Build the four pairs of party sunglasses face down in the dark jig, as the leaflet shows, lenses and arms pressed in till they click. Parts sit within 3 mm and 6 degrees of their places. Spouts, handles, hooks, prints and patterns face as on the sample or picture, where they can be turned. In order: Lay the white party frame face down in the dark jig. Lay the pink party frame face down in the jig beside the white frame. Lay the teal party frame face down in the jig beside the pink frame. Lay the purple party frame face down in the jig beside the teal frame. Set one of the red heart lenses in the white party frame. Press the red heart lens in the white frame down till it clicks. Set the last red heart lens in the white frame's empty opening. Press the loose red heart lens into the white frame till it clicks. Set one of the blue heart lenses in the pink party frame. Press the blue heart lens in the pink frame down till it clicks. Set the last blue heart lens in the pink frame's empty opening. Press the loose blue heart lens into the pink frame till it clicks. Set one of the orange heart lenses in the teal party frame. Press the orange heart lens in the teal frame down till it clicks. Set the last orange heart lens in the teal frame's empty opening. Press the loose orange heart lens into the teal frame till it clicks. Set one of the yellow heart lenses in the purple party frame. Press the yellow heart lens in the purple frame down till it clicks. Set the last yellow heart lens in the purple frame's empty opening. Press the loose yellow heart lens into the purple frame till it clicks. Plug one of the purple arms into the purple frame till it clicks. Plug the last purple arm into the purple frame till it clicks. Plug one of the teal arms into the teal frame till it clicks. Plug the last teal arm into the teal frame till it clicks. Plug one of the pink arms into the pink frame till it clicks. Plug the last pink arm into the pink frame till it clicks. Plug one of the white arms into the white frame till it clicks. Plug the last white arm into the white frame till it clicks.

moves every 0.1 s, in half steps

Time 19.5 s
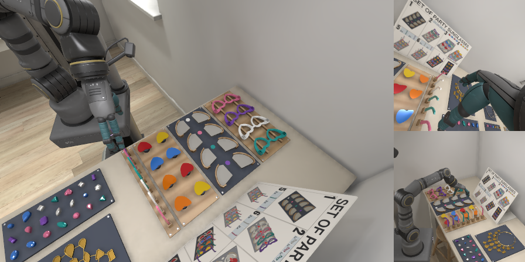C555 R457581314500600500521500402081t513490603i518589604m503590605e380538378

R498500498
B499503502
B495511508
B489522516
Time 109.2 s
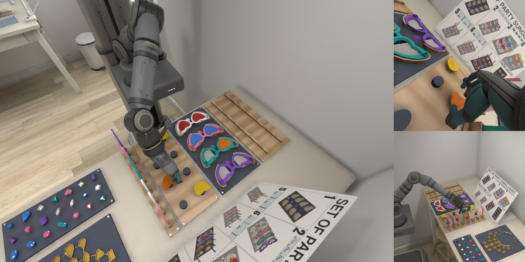C555 R480642311499600501560502420027t513512591i513567592m505537562e464561399

R478516481
hold
hold
hold
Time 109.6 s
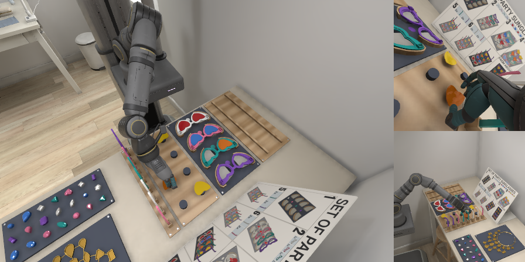C555 R476644308500600500560501420027t513512591i513567591m505537563e463562396

hold
R500510498
R500516498
R500520498
R498516500
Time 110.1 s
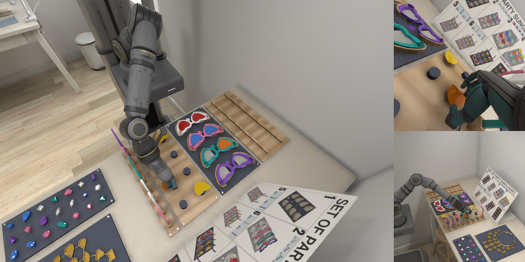C555 R476646307500600500560501420027t513512591i513567591m505537563e463563395

R498510500
hold
hold
Rt500503500i500497500
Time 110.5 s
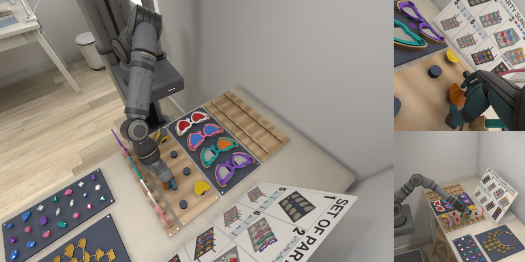C555 R476648307500600500560501420027t513512591i513567591m505537563e463564395

Rt501505500i501495500
hold
Ri501495500
Rt500498500i500499500
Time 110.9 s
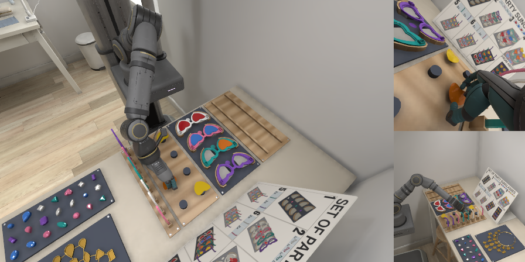C555 R476648307500600500560501420021t514516591i514562592m505537563e463564395

Rt499499499i500498499m500500499
Rt499502499i500497499m500500497
R500494500t500504499i500496499
R500486500m500500497
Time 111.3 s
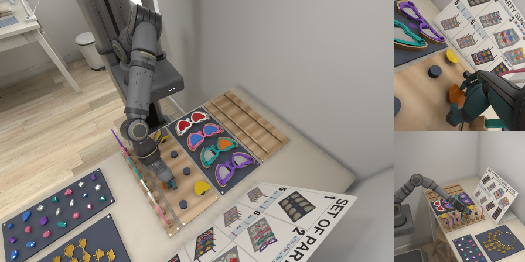C555 R476647307500600500560501420021t513515591i514561591m505537560e463563395

R507476506t500502499i500497499m500500497
R518468512t500501500
R543470530m500500498
R568476545
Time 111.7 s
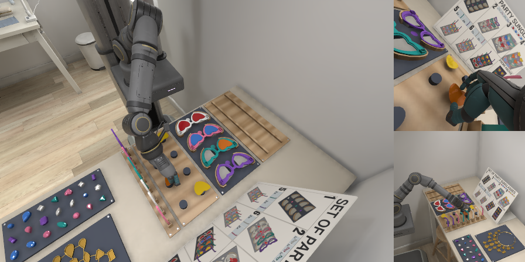C555 R478644309500600500560500420021t514516591i514562591m505537558e463561398

R591486563e529476557
R603494571e532480562
R609498575498500500500e533486564
R609500575e532490562
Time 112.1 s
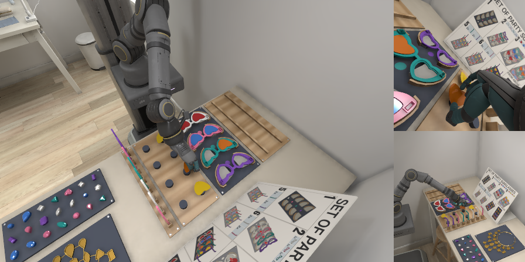C555 R496642321500600500560500420021t514515591i514561591m505537557e468558407

R599504571e531496556
R587508562500500498500t500502499i501496499
R564514544m500500499
R543516530
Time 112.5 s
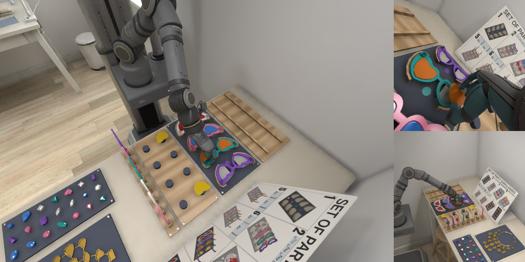C555 R509643331500600500559499420021t514515591i514561591m505537557e472557415

R523512515m500500498
hold
hold
R500500500
hold
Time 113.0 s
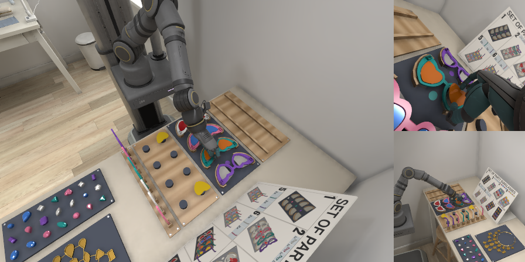C555 R511645332501600500560499420021t514515591i514561591m505537555e473558416

Rt499503499
Rt500504499i501495499m500501499
R498508498500496500500i501494498
R497514497500492500500t500505498m500501498
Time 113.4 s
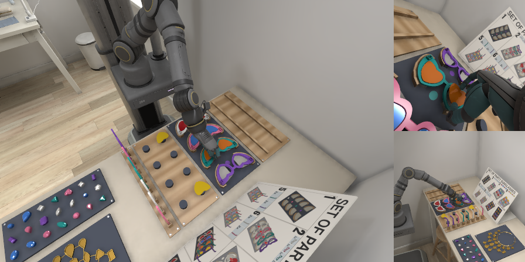C555 R511645332501600500560499420022t513515591i514561592m505538554e473558416

R497518497500492500500t500506498i500493498
R498514498t500504499i500494499
Rt500501500i500498500m500500501
R500504500t500499500i501500500
